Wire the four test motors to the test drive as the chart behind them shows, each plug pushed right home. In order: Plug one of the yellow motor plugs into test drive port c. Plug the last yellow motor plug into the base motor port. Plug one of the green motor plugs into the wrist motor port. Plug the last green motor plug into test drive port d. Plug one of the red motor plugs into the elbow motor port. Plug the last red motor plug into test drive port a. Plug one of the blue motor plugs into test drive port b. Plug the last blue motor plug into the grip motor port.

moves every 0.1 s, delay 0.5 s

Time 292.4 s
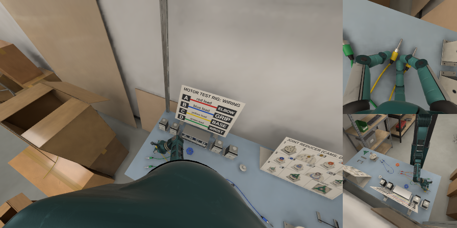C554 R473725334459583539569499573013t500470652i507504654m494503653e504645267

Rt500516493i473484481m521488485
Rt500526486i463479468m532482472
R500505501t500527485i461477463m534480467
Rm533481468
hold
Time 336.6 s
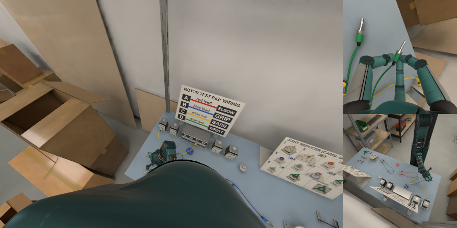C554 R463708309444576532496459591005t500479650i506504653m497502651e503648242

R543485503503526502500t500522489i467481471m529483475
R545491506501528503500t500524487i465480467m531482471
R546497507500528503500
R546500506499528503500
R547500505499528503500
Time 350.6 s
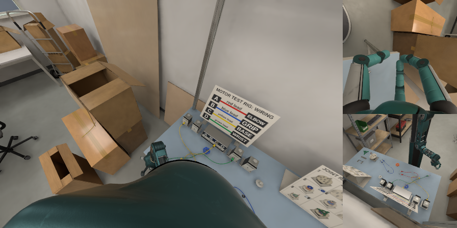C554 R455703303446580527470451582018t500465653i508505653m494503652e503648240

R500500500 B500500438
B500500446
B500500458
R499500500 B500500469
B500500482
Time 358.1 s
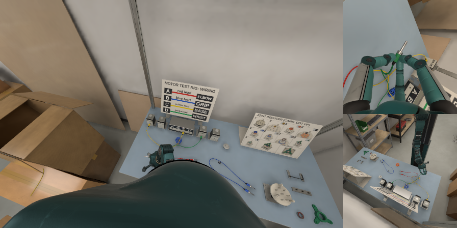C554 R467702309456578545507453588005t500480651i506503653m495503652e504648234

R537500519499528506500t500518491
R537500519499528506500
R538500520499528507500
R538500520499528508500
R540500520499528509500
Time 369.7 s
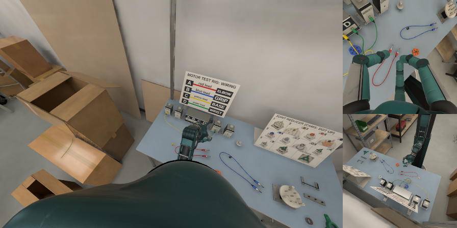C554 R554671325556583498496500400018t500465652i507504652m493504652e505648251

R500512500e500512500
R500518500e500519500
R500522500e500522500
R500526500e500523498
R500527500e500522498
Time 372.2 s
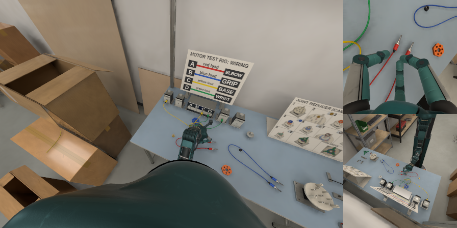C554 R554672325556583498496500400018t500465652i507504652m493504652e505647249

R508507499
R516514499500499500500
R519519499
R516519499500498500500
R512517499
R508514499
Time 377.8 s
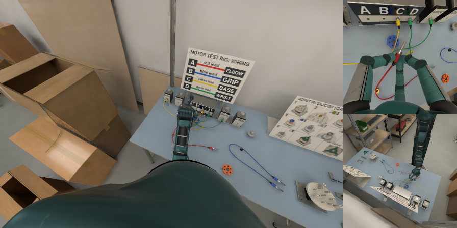C554 R532655360548583528553499415005t500479651i506503653m496502651e507643272

R482533528500482501500
R491535519501487501500
R498531512501493501500
R501523508500497501500
R502513504
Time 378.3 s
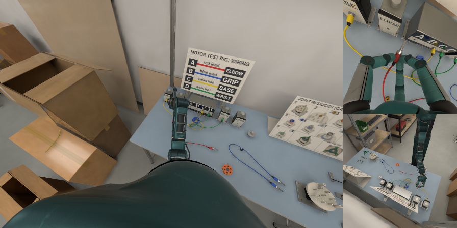C554 R512660383530584545585498447004t500479651i506503653m496502651e506637286

Rt500521488i467481470m529483474
Rt500516493i473484479m523486482
hold
Rt500516492
Rt500517492i472484478m524486481
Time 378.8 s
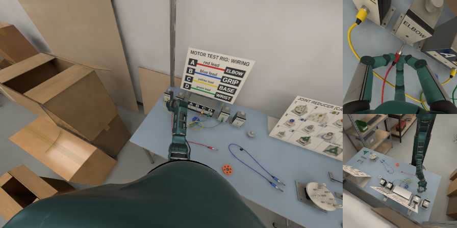C554 R508674392521584549592499462004t500479651i506503653m496502651e507633291

R500500501
R501499502501500500500
R501498504
R502499504
R502499504
R502499504
R502499505
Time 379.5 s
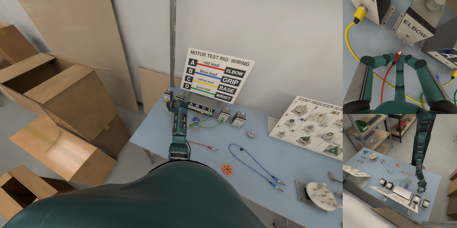C554 R508675392521584549592500462005t500479651i506504654m496502651e507633291

R502500505
R502500504
R502499505
R503498506
R504498508
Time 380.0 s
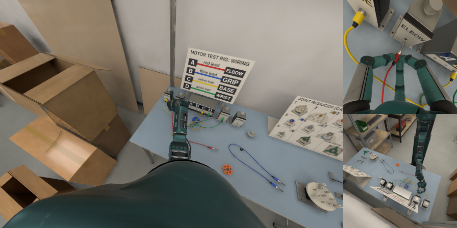C554 R509674394521584550592500462005t500479651i506504654m496502651e507632292

R505499510
R506500512t500518491i471483476m526485479
R507500514501500500500t500521489i468482472m528484476
R507501514t500523487i466480468m531482472
R508499515t500524487i465480467m533481470
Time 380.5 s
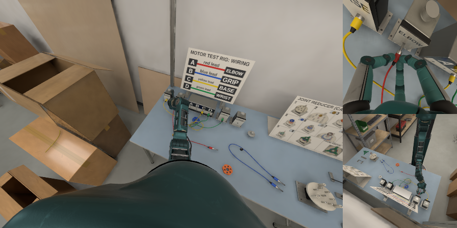C554 R510674396521584550592500462005t500479651i506504654m496502651e508630295

R508499515
R506500511i465480466
hold
hold
hold
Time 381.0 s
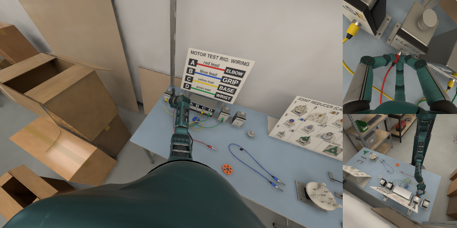C553 R512674401520585549593500463004t500480650i506503653m496502651e510626301

hold
R503500505
R502500502
R501500499
R500500498
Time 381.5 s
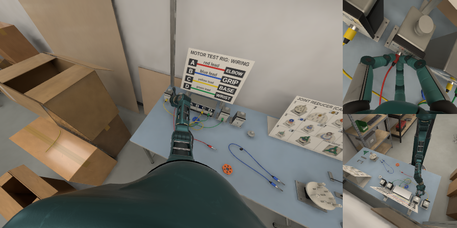C553 R513674403520585550593500462004t500480650i505503653m496502651e510624303

R500500498
R500500498t500521489i467481470m530483473
Rt500517491i471483476m526485479
Rt500520490i469482473m529483476
Rt500502497i483490487m514492490
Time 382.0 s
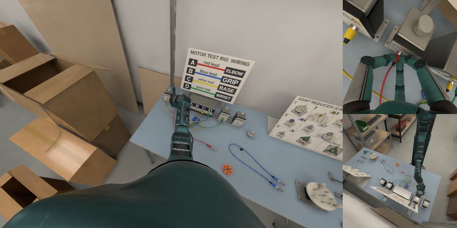C554 R513674402520584550593500462004t500480650i506503653m496502652e510625301

Rt500486499i500500497m499501499
Rt500489498i500500498
Rt500487498m499501500
Rt500492501
Rt500497503
hold
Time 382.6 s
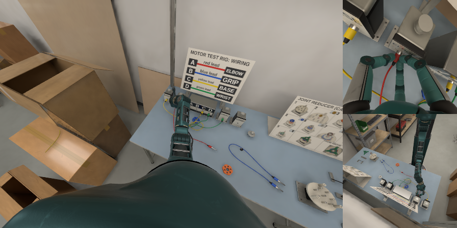C554 R512674401521584550592500462006t500478650i506504654m496502652e509626300

Rt500502502
hold
hold
hold
R498494495503497497500
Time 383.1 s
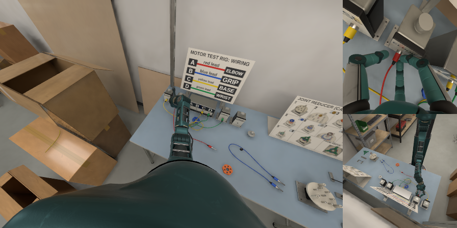C554 R512674401521584550592500462019t500463651i508505653m494504652e509626300

R496488489507494492500
R495484486511490487500
R494483487513487483500
R494484488513485479500
R495485489512484477500
R496485489511484477500
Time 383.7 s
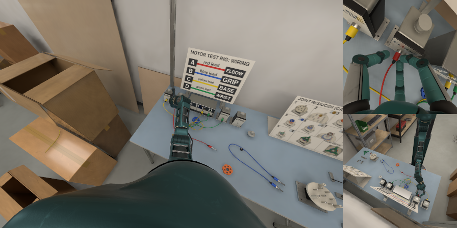C554 R512673400522582553593498465018t500465652i508505653m494504652e509627298

R495486488510484476500
R496488485509484475500
R498490483508484475500
R499493482507484475500
R500496482505485474500
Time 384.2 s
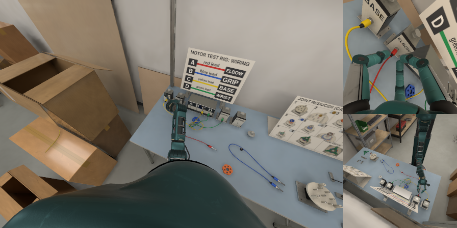C554 R510663394529558576595472485018t500465652i508505653m494504652e506637284

R501498481504485474500
R501499481503484474500
R502499481502484474500
R502500482501484474500
R502501482501484473500
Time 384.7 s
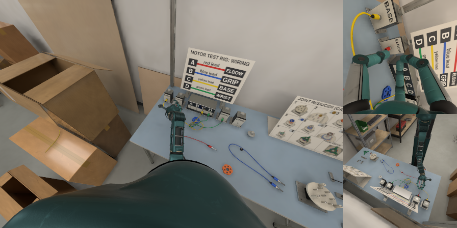C554 R508657386525533591575434504018t500465652i508505653m494504652e504643272

R502502482500484474500
R502501482499484474500
R502501482498484474500
R502502483498484474500
R502502483497484474500
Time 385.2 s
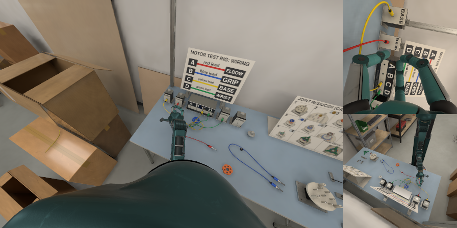C554 R508657376509521597533407517018t500465652i508505653m494504652e504646261

R503501483496484475500
R502501483496483475500
R502502483495483475500
R502501483494483475500
R502501483494483475500
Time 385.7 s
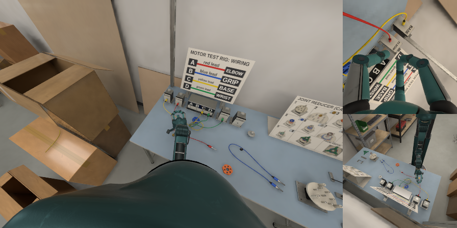C554 R509658367490523597482404521018t500465652i508505653m494504652e504648253

R502501484493483475500
R501501484492483476500
R501500484492482476500
R501501483492482477500
R501501483491482477500
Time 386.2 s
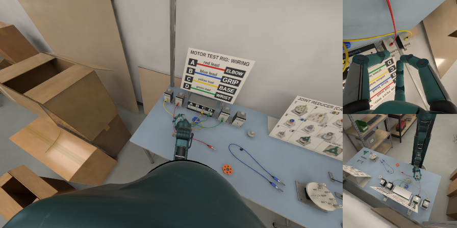C554 R510659358475539589436424515018t500465652i508505653m494504652e504648249

R501501483490482477500
R501500483489482477500
R501501483489482478500
R500501483488482478500
R500502483487482479500
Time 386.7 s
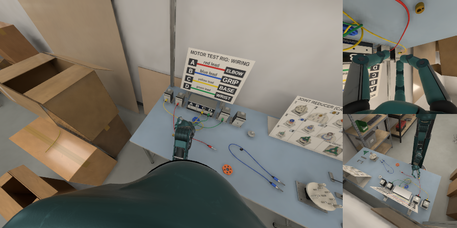C554 R511660348471562573409460498018t500465652i508505653m494504652e504648248

R500501483487482479500
R501501482486481480500
R501502482485481480500
R500502482485482480500
R500502481484482481500
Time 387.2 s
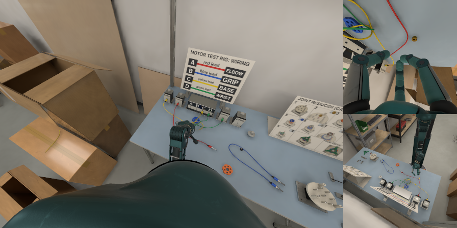C554 R511661339481585550404496471018t500465652i508505653m494504652e503648250

R500502480483482482500
R500503480483482482500
R500503480483482482500
R500503480483482483500
R500503481485484485500
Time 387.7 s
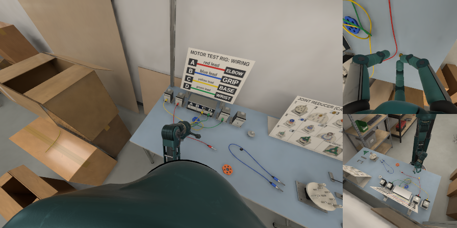C554 R512662329503597523422517440018t500465652i508505653m494504652e502648251

R500503484487487488500
R501502490492493493500
hold
R500500500
hold
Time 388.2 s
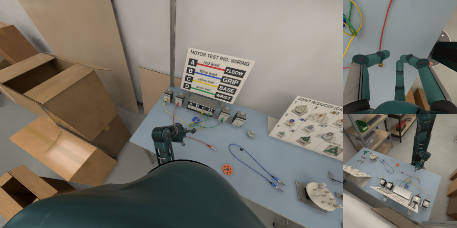C554 R513663317531595499452515414018t500465652i508505653m494504652e501648250

hold
hold
R500498500
R500491500e500491500
R500482500e500482499
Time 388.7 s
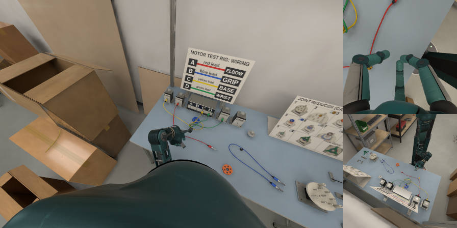C554 R514664314540592494461511409018t500465652i508505653m494504652e501648248

R500476500e500477500
R500474499e500478502
R500475500e499479502
R500480501e500479500
R500488501e501482496
hold
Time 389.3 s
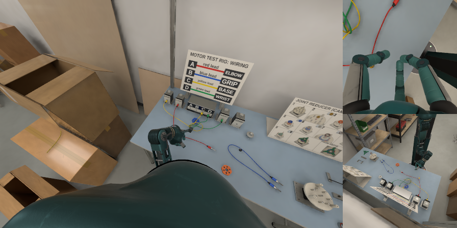C554 R514663314539592494461511409018t500465652i508505653m494504652e501649249

hold
hold
R500499500
hold
B502500496
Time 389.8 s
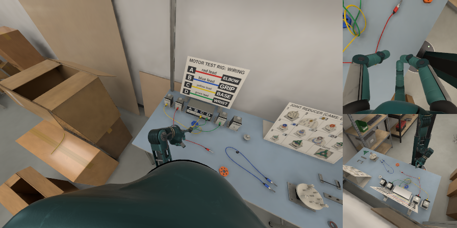C554 R514664314539592494461511409018t500465652i508505653m494504652e501649249

B507500483
B514500467
R502501501 B520499453
B525499444
B527499439
B528499439
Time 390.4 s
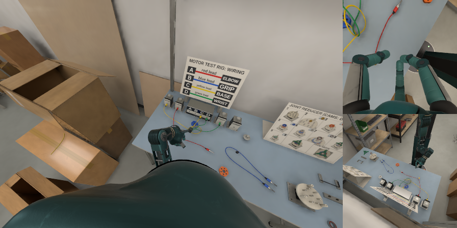C554 R514664314539592494461511409018t500465652i508505653m494504652e501648249

B525499443
B520499454
B514500467
R499499499 B507500484
hold
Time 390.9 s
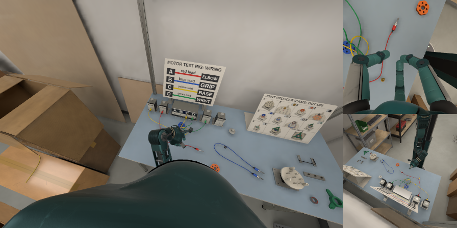C554 R514664314539592494461511409018t500465652i508505653m494504652e501648248

hold
hold
hold
hold
hold
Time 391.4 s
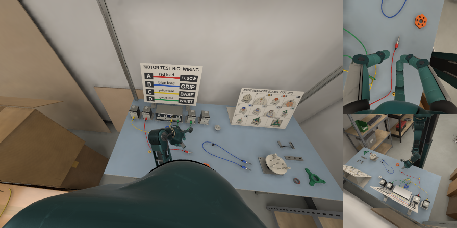C554 R514664314539592493460510409018t500465652i508505653m494504652e501648248

hold
hold
hold
hold
R500515500497497498500
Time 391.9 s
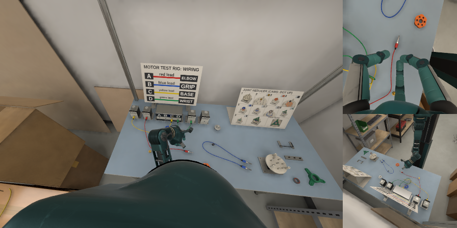C554 R514664314539592494460511409018t500465652i508505653m494504652e501648248

R500530500494494495500
R500539500491490492500
R499538500490488490500
R499537500492490492500
R499532500495494495500
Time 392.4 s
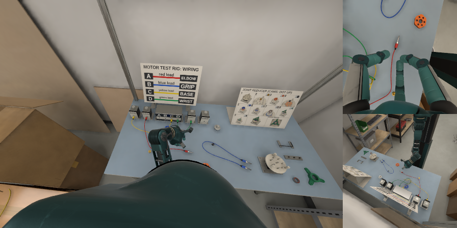C554 R514664314539592494460511409018t500465652i508505653m494504652e501648248

R500519500
R500507500
hold
hold
R508506498
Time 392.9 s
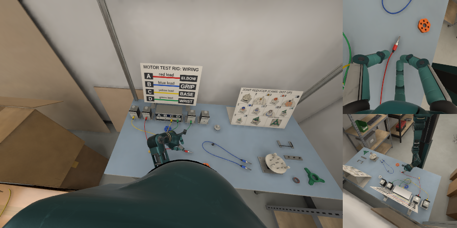C554 R514681314553584488476501403018t500465652i508505653m494504652e503648244

R515513497
R518518496
R515518497500499500500
R511516498
R506514499
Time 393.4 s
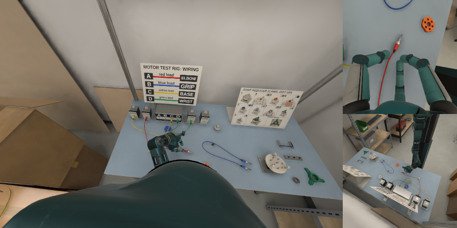C554 R514686314555583488478500402018t500465652i508505653m494504652e503648243

R503512499
R502510499
R501506500
hold
hold
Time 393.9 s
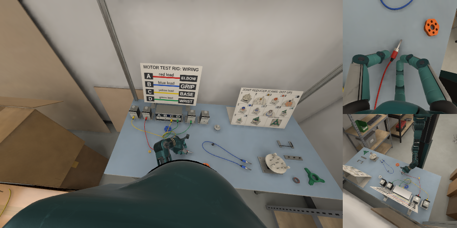C554 R521694313554583488479499402018t500465652i508505653m494504652e504648239

R501500500t500502500i497498500m501500501
R502499499t500504500i496498500m502499501
R502502499
R501505500t500504501
R500505500t500504500
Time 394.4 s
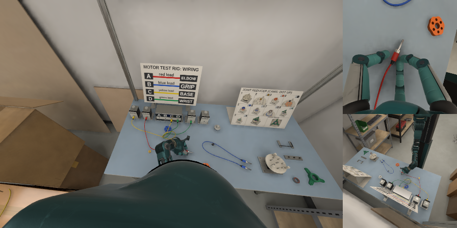C554 R522698312555583488479500402017t500465652i508505653m494503651e504648239

R500505500t500505500
Rt500506500
hold
Rt500506500
Rt500507499
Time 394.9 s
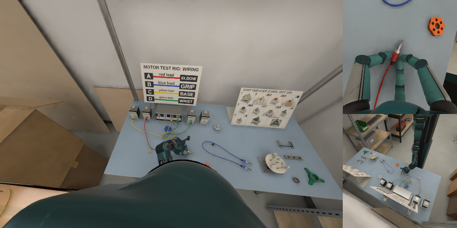C554 R523699313555583488479500402013t500470652i509505655m496502652e504648238

Rt500507499
Rt500503499i494497497
Rt500512495i481489488m513492491
R500506498t500523489i470482476m525486480
Rt500530484i463478465m532481469
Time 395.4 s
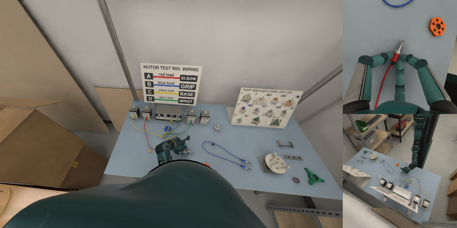C554 R523699313555583489479501402011t500473653i509505655m496502652e504648238

R501505498t500527485
R501505498
R501503498
R501493498500502502500
R501480498502504503500
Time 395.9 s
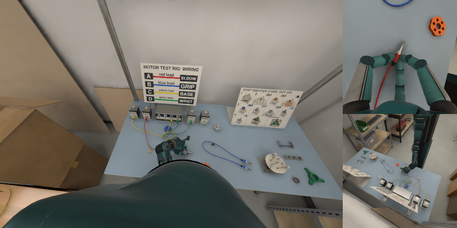C554 R523699313555583489479501402006t500478652i507504654m497502651e504648238

R500469501505505504500t500523487i467481469m530483473
R498466502506507505500t500518491i473484478m524486481
R495468505506507506500
R493472508505506505500t500519491i471483476m526485479
R495483506t500518491i472484477m525486480
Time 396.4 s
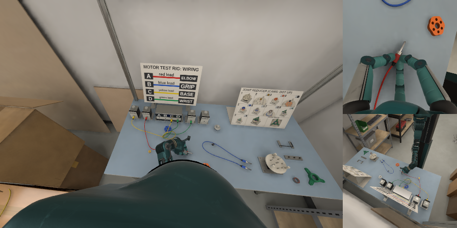C554 R523697312553584488477501403005t500479651i506504654m497502651e504648238

R498493503
hold
R500500500
R499499501501501501500
R496494504504503504500
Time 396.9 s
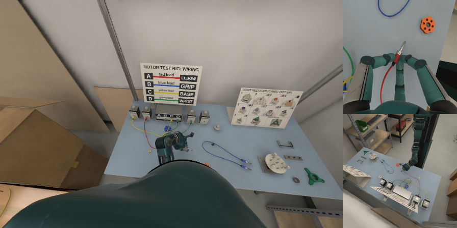C554 R521681315544589492467508406005t500479651i506504654m496502652e504648240

R493489508508506507500
R492487509513509511500
R493488508516513515500
R493489507518515518500
R493489508518516519500
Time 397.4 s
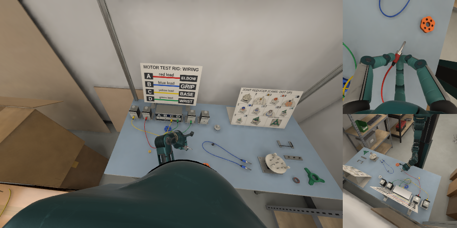C554 R520680315543590492465508407005t500479651i506504654m496502652e503648241

R492490508517516520500
R492491509516516520500
R492492509515517520500
R492492508514517521500
R492493508513517522500
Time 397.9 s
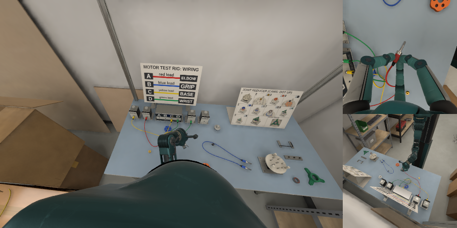C554 R515674320520598510444520420005t500479651i506504654m496502652e503648241

R492494509513517522500
R491495509512518522500
R491495509511518523500
R491495509510518523500
R491496509509517524500
